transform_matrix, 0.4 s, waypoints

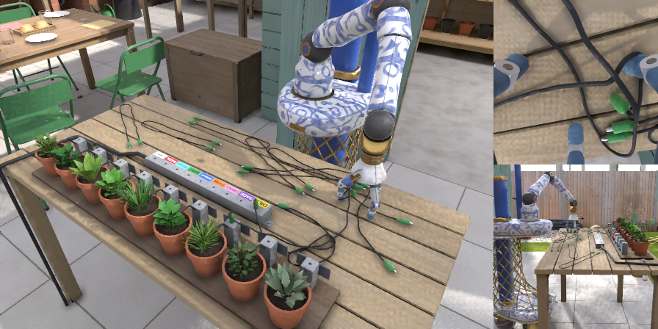R 387 357 23, 0 1 -100, -71 -71 -1, 95, tips 0 -56 147, 48 28 147, -48 28 147. Base. Camera 1224 579 736, -64 -49 -58, -60 80 -1
matrix: 0.709 -0.705 -0.001 0.387 -0.705 -0.709 0.011 0.357 -0.009 -0.007 -1.000 0.023; gripper: 0.095; thumb: 0.000 -0.056 0.147; index: 0.048 0.028 0.147; middle: -0.048 0.028 0.147
base: 0.000 0.000 0.000

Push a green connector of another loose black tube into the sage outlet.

matrix: 0.709 -0.706 -0.001 0.390 -0.706 -0.709 0.011 0.343 -0.008 -0.007 -1.000 0.084; gripper: 0.100; thumb: 0.000 -0.057 0.147; index: 0.050 0.028 0.147; middle: -0.050 0.029 0.147
